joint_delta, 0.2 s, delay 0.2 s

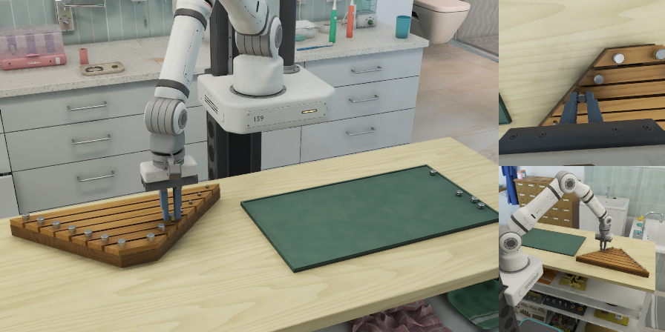R joints 40 49 91 0 41 -39, 515 -381 67, -1 0 -100, -1 -100 0, 14. Torso joints 590. Base. Camera 1626 -635 746, -83 32 -45, 36 93 1

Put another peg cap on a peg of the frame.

R500502502500495499486
